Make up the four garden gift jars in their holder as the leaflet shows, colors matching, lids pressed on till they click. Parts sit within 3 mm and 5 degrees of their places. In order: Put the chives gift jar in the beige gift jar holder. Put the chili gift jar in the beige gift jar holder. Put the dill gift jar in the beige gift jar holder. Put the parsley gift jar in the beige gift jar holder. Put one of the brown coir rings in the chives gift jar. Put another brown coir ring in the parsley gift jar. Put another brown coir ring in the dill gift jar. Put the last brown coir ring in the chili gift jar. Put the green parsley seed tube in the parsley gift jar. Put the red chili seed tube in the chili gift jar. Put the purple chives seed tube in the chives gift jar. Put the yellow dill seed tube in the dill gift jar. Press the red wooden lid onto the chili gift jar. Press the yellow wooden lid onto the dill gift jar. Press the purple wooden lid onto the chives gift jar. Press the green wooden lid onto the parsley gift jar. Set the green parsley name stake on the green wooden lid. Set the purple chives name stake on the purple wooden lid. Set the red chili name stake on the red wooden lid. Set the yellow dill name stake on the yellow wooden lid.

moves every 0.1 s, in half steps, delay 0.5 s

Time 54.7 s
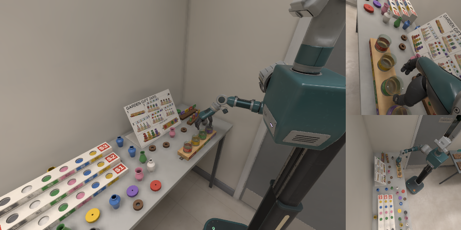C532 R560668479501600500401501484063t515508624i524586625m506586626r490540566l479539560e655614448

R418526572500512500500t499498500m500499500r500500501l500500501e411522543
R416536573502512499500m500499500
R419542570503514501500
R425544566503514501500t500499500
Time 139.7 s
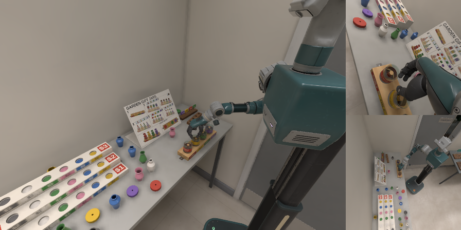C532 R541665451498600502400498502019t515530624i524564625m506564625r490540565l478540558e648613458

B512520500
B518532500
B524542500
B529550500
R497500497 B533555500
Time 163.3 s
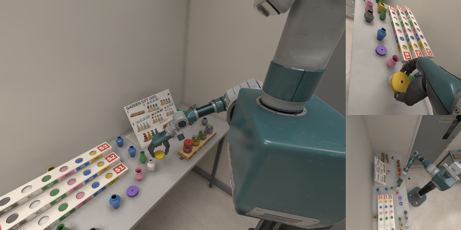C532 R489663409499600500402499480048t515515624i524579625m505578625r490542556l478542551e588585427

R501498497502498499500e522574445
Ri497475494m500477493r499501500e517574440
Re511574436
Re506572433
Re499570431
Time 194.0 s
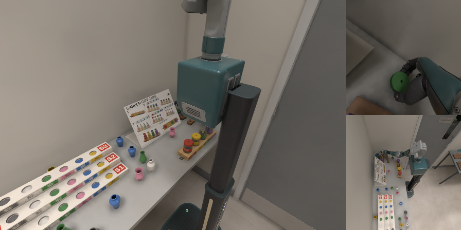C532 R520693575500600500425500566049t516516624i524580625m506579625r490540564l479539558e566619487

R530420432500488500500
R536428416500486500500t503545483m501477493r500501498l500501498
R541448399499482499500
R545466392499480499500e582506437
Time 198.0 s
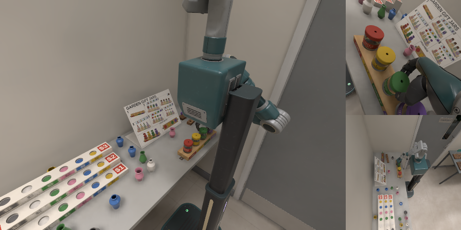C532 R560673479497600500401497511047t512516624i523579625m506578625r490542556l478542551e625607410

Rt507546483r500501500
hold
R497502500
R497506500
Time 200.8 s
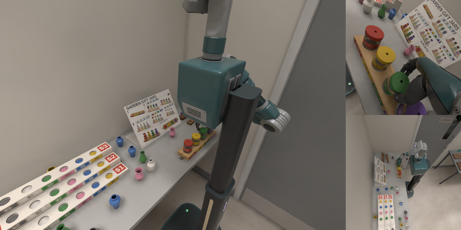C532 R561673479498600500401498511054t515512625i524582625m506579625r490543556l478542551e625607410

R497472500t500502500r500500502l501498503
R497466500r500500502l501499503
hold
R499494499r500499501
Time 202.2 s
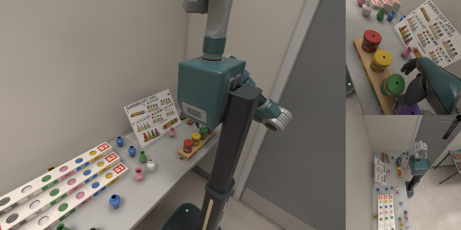C532 R561667480498600500401498511057t515510624i524583625m507583625r490540566l479539559e627605411

R491498616506522500500t500503500
R490498615506520500500t500502499m500498499
R490498615507522498500t501512497i499494498m499495497r500500498l500500499
R491498616507522498500t500501500i500499500m500499500r500500501l501500500
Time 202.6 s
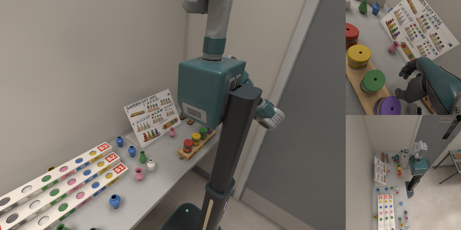C532 R560663497498600502402498522028t515524624i524567625m507568625r490540566l479539559e625611423

R491498616506522497500t500506499i500497499m500496499r500500499l500500499
R491498616506522497500t501510497i499495499m500495499r500500497l500500497e454508583
R490498615507522498500t500497501i500502501m500502501r500500501l500500501
R490498615507520498500r500500502
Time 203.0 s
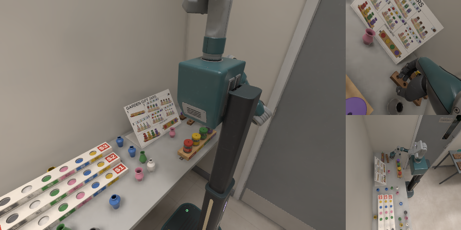C532 R558663521498600506407497536019t515529624i524563625m507563625r490540566l479539559e620616440

R491498614507520498500i501505501r500500502l500500502
R492498615507520498500
R492504607506520497500
R494518581504516498500
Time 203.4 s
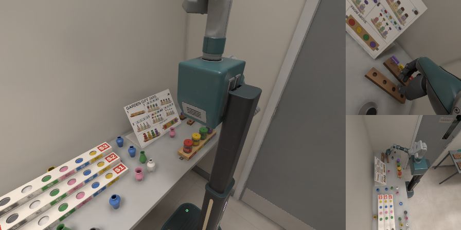C532 R557663545501600509413497549006t516538622i523559624m506558624r490540564l478539558e612618457

R495534550504510498500
R498540520
R499534504503502500500
R498520496
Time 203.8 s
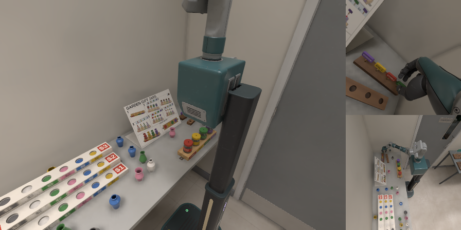C532 R555663569504599512421495561016t515531624i524563625m506562625r490540566l478539559e602617473

hold
hold
hold
hold
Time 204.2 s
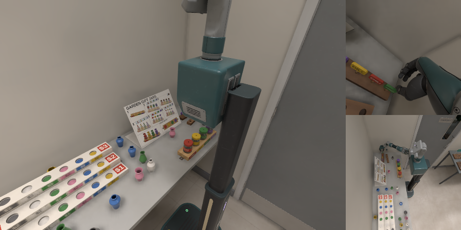C532 R555668582506599513426495567017t515531624i524563625m506562625r490540566l478539559e594616482

hold
R503496494
hold
hold
hold
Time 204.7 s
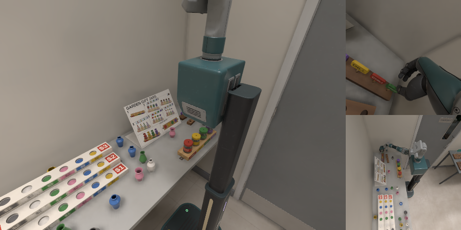C532 R555671582506599514426495568017t515531624i524563625m506562625r490540566l478539559e593617481

R506512500
R513528501500498500500
R511540499
R507538498500498500500
R501532496
R501522496
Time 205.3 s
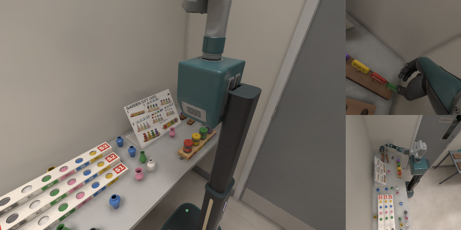C532 R555671581506599514426495568017t515531624i524563625m506562625r490540566l478539559e593617481

hold
R500502497
hold
hold
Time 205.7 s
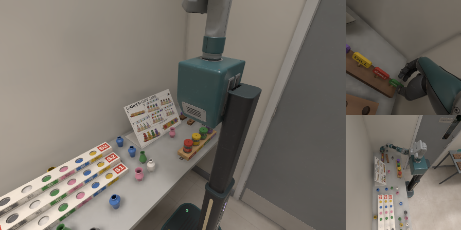C532 R557678582506599514426495567017t515531624i524563625m506562625r490540566l478539559e591617482

hold
Rt500505500i500495500m500495500
hold
Rt500505500i500495500m500495500
Rt500504500i500495500m500495500
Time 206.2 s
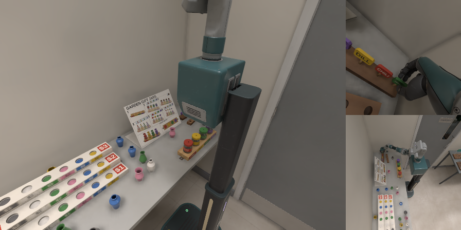C532 R557681582506599514426495567017t515531624i524563625m506562625r490540566l478539559e590618482

Rt500504500i500495500m500495500
Rt500499500i500494500m500494500
Rt500505499i499498499m500498499
Rt501513496i498496498m499496497r500501498l501500498
Rt502522492i498494497m499494496r500500497
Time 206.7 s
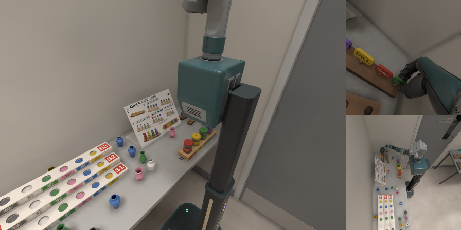C532 R557681582506599514426495567007t515536624i524558625m506557625r490540566l478539559e590618482

Rt502521491i498492496m499492495r500500497l501501497
R500494494504502504500t502520492i498489496m499490495r500500497
R503486494510504512500r500500497l501500498
R504476493512504514500r500500497l500500498
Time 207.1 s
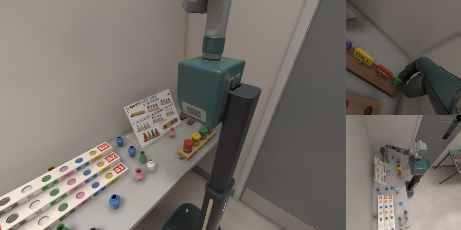C532 R557681582506599514426495567004t515535625i524554626m507554626r490540566l478539559e590618482

R503460494m500490495r500500497l500500498
R501450484503500503500
R504442469r500501497l500501498
R507444442
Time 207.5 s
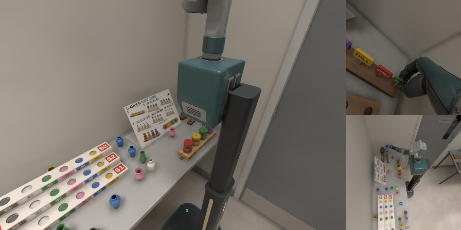C532 R557681582504599515426493567002t515538624i523555626m506555625r490540562l479540556e590618482

R510448415e549514431
R511456396r500501499l500501498
R512460389
R511460391
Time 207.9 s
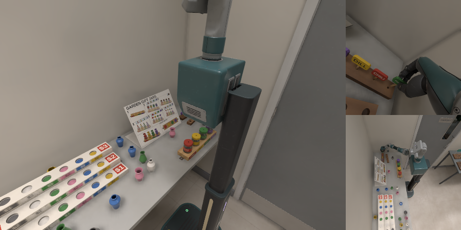C532 R557673580499598520428486567002t515538624i524555626m506555625r490540559l479540554e594619477

R511460391r499501499
R510462398499498501500
R510468409
R505476429
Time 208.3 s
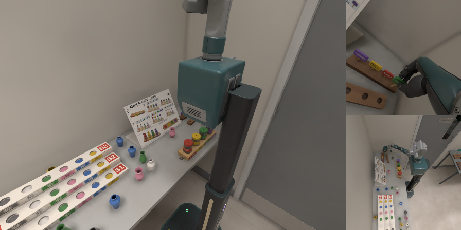C532 R559663564499598520428485567001t515538624i524555626m506555625r490541557l478541551e604621464

R504484452
R502490472
R499496486
hold
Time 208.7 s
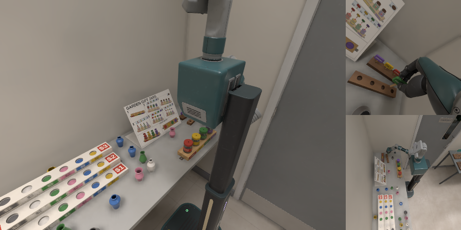C532 R561655543498598521427485567001t515538624i524555626m506555625r490542556l478542551e612622446

hold
hold
hold
hold
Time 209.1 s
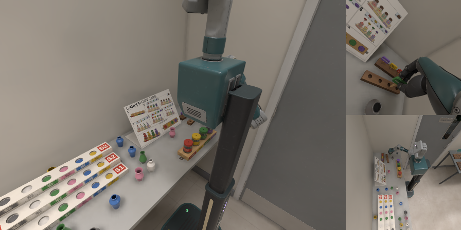C532 R562652534498598520427485567001t515538624i524555626m506555625r490542556l478542551e615620436

R497500500
hold
R497500500
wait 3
B500505500
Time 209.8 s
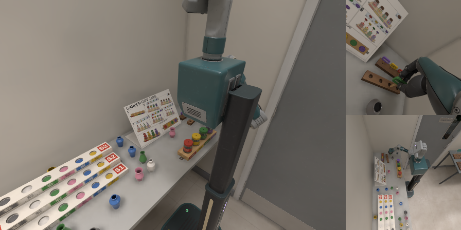C532 R562652534498598520427485567001t515538624i524555626m506555625r490542556l478542551e615620436

B499516499
B499528497
B499532497
B499524498
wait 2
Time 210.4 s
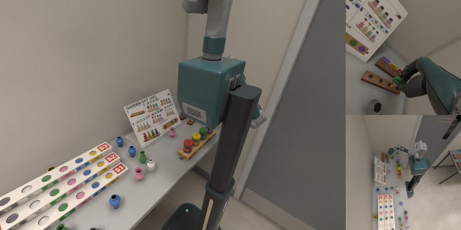C532 R562652534498598520427485567001t515538624i524555626m506555625r490542556l478542551e615620436

hold
hold
hold
hold
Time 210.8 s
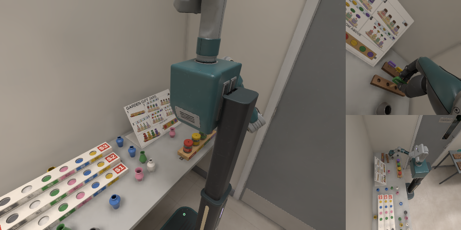C532 R555652524498598520427485567001t515538624i524555626m506555625r490542556l478542551e609620427

Rt501519493i498489495r500501500
hold
hold
hold
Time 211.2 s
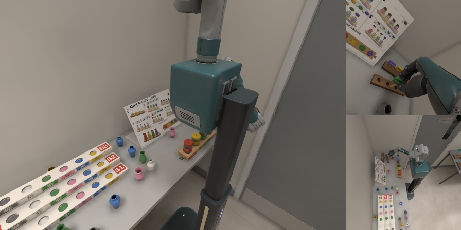C532 R557653526498598520428485567001t515538624i524555626m506555625r490542556l478542551e609620428

R500496473
R503494443
R507492412
R509490395
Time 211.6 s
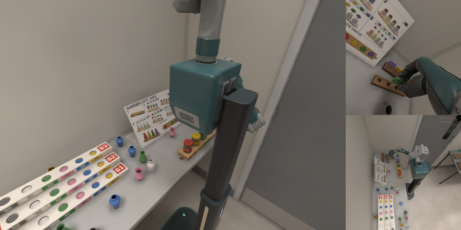C532 R556652525498598520427485567002t515538624i524554625m506555625r490543556l478542551e609620427

R510488385
R510488382500498500500
R510490382
R510494388e491442379
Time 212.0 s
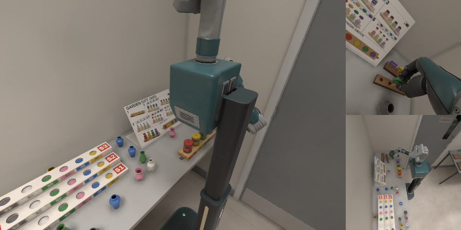C532 R556652521498598520428485567002t514537624i524554625m506555625r490543556l478542551e609620422

R507508409e485448400
R502524438t503520492e498452436
R500534467e514464478
R499534489e515482498
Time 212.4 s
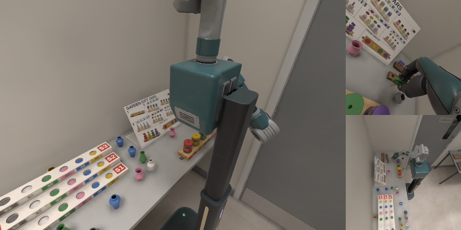C532 R558650499498598520427485567002t514537624i524554625m506555625r490543556l478542551e611614400

R499522499
hold
hold
R496500499
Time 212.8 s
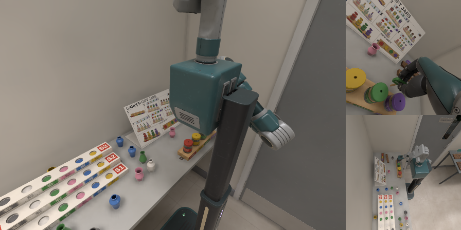C532 R560651480498598520427485567002t514537624i524554625m506555625r490543556l478542551e609603379

hold
R496504499498500496500
R496508496496500486500
R495508493495500485500
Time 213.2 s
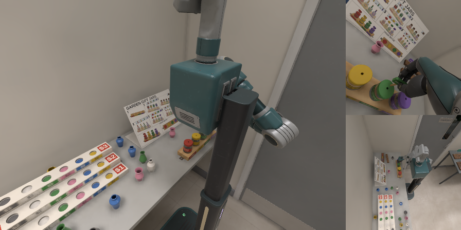C532 R561655478498598520427485566002t515538624i524554625m506555625r490543556l478542551e611601379

hold
hold
hold
hold
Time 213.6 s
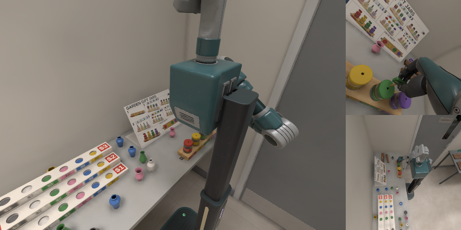C532 R560656478499598520427486567002t515538624i524554625m506555625r490543556l478542551e610601379

hold
R496500502
hold
hold
hold
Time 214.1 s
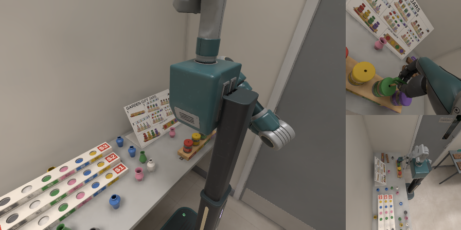C532 R561657477505598517426492567002t515538624i524554625m506555625r490543556l478542551e608604379

R497502500
R499504501
R499506501
R497510500
R497518500
R497522500
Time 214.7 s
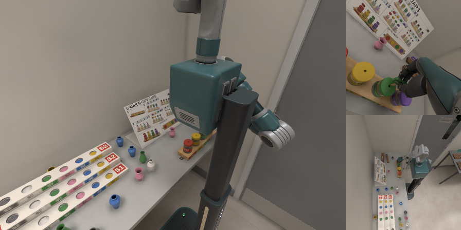C532 R560657477505598517426492567002t515538624i524554625m506555625r490543556l478542551e608604379

R497516500
Rt504520492
hold
hold
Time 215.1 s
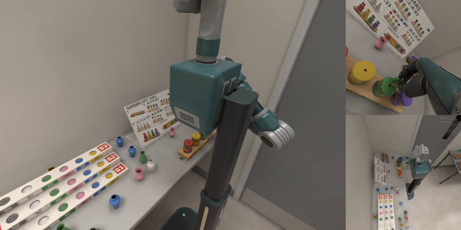C532 R561658478505598517426492567002t515538624i524554625m506555625r490543556l478542551e608604380

Rt502510497i499495498m500495498
Rt499500500i500499500m500499500
Rt500499500i500501500m500501500
Rt500499500i500502500m500502500
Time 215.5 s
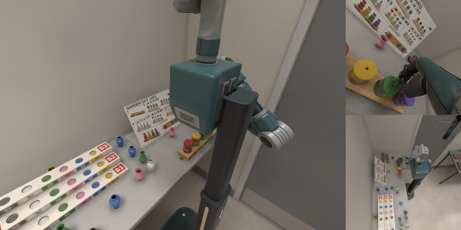C532 R561661478505598517426492567002t515538624i524554625m506554625r490543556l478542551e608605380

Rt500499500i500502500m500502500
Rt500498500i500503500m500503500
Rt500495500i500505500m500505500r500498503l500499503
Rt500497500r500497504
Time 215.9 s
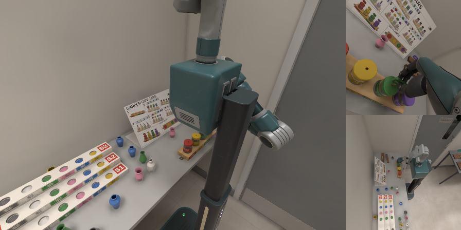C532 R561661478505598517426492567004t515536625i524555625m506555626r490543556l478542551e608605380

Ri499504500r500498506l501498506
Rl500499504
Rl500500503
Rr500500502l500500502
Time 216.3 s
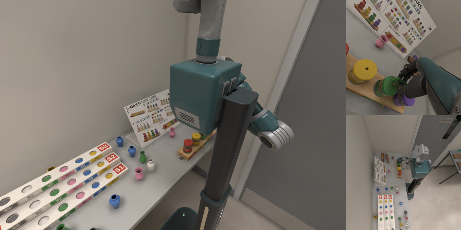C532 R561661478505598517426492567009t515534625i524558625m506558626r490543556l478542551e608605380

R497490500r500500502
R497472500r500500502
R494458503r500500502l501500501
R492452509
